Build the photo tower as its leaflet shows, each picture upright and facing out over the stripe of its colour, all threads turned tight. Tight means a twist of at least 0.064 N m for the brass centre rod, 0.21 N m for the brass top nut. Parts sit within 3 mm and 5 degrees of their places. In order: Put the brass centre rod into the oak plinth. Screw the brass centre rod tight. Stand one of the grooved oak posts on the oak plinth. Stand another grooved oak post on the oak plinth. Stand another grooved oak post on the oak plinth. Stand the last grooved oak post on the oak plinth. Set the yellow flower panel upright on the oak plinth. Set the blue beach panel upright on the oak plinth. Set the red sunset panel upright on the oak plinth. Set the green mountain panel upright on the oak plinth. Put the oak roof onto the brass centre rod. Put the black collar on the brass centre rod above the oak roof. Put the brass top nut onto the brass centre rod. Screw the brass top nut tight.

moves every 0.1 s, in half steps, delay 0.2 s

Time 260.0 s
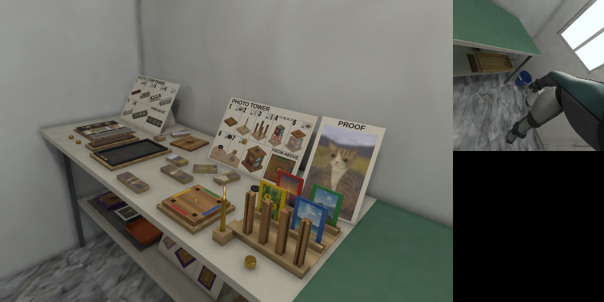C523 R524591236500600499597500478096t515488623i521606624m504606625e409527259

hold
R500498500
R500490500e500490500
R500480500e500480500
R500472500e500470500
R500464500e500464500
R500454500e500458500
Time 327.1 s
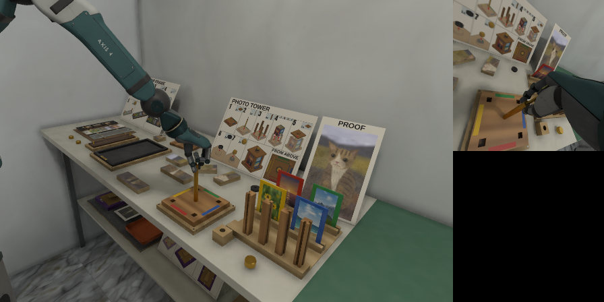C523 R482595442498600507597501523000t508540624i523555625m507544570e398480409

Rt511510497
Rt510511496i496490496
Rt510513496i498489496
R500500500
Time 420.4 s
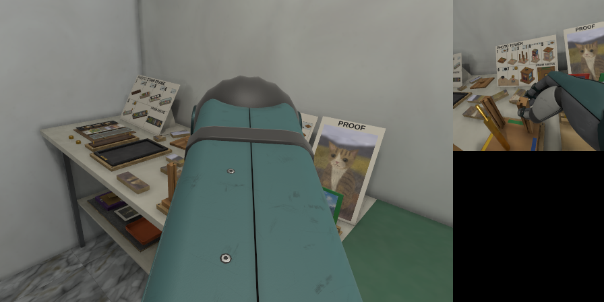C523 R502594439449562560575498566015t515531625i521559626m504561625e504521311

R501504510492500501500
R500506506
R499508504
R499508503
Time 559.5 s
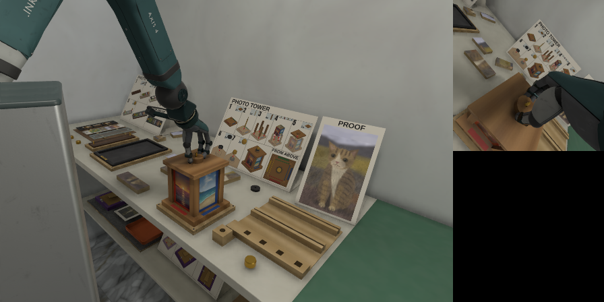C523 R482586442500600500555500583035t515521624i521571626m504570625e442461376

hold
hold
R498498501
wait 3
R500500500
R500502500
hold
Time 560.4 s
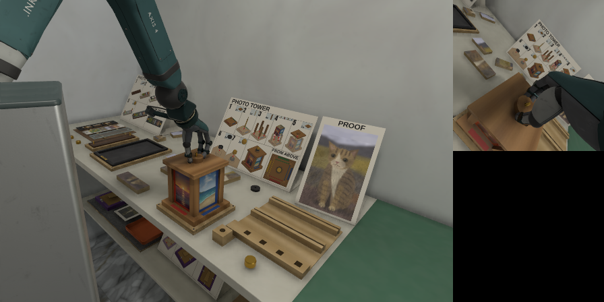C523 R482586442500600500555500584035t515521624i521571626m504570625e442461376

hold
hold
hold
hold
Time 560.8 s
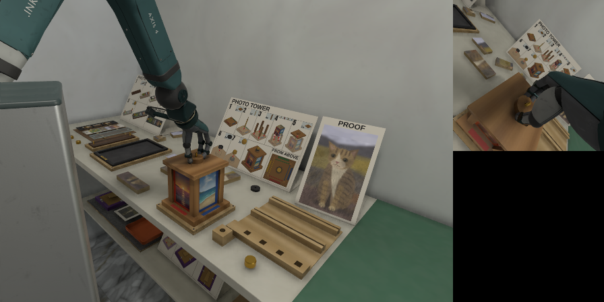C523 R482587442500600500555500584035t515521624i521571626m504570625e442461376

hold
R500498500
hold
R501498502
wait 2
R500502500
R499504498
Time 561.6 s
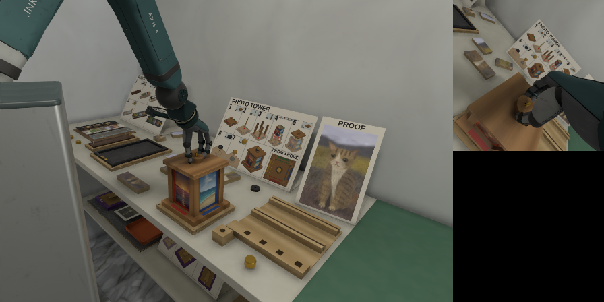C523 R482587443500600500555500584035t515521624i521571626m504570625e442461376

hold
R500500500
hold
hold
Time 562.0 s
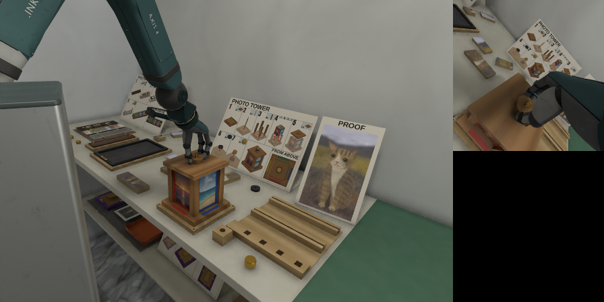C523 R482587443500600500555500584035t515521624i521571626m504570625e442461376

hold
R500498500
R500496500
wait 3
R501498497
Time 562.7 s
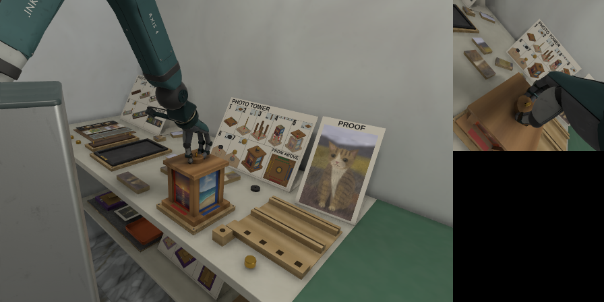C523 R482587443500600500555500584035t515521624i521571626m504570625e442461376

hold
hold
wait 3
R500502500
R498504501
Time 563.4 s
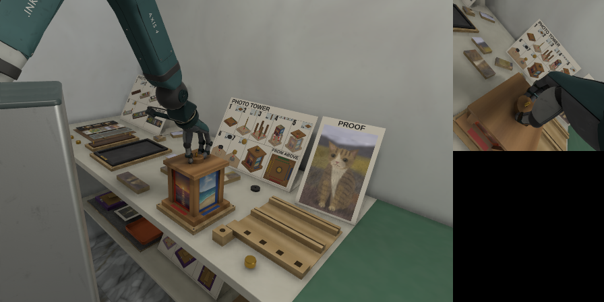C523 R482587442500600500555500583035t515521624i521571626m504570625e442461376

R498504501
R499504498
hold
R500502500
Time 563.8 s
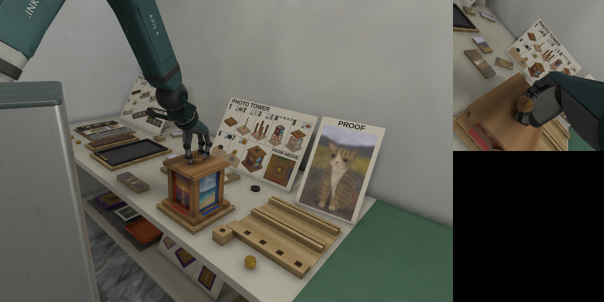C523 R482588442500600500555500583035t515521624i521571626m504570625e442461376

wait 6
R500502500t500510498i500493498m500497499
Rt500499500i500499500m500499500
Rt500498500i500502500m500502500
Rt500496500i500504500m500505500
Rt500492500i500512500m500511500
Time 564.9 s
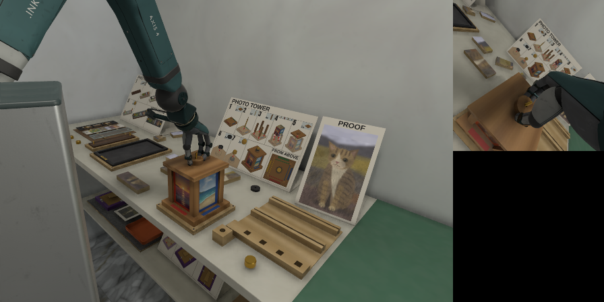C523 R482588442500600500555500583038t515518624i521571626m504571625e442461377

Rt500492500i500512500m500510500
Rt500496500i500512500m500506500
Ri500507499
R500490500t500501500
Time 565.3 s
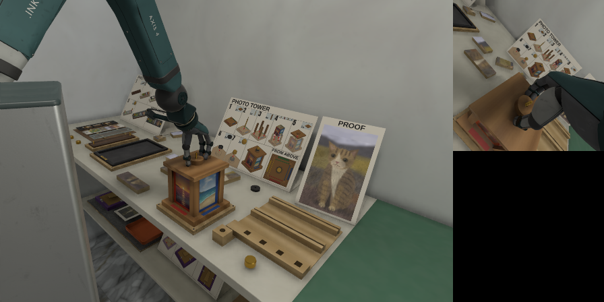C523 R482588442500600500555500583057t515511624i521584625m504581625e442461377

R500472500
R505450503t500504500i500495500m500497500
R513434506500502500500t500504500i500494501
R534440523500504500500i500494501
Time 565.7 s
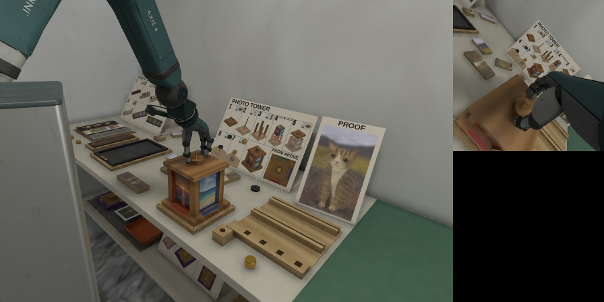C523 R482583443501600500555500583056t515512624i521586625m504581625e440459373

R561462541500506500500t500500499i500499500m501500500
R583486556500508500500t500507499i500495500m500498500
R590498559500508500500t500501500i500497500m500499500
R590500558500506500500t500506500i500495500m500498500
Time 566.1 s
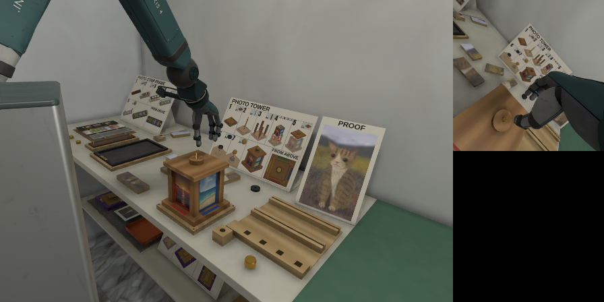C523 R496574452500600500559500581046t515518624i521579625m504578625e442460374

R589500556502506499500t500497501i501500500m500500501
R592500557502506499500i500501500
R592500557502506499500t500497500i500501500m500501500
R590506558502506499500
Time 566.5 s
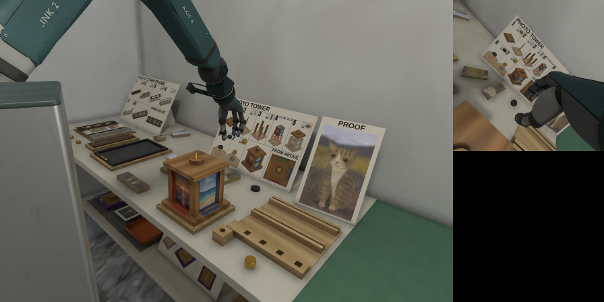C523 R512574463500600500562501578045t515517625i521577625m504577626e452470382

R587514556
R576536549501504497500
R560566538
R539590523502502499500
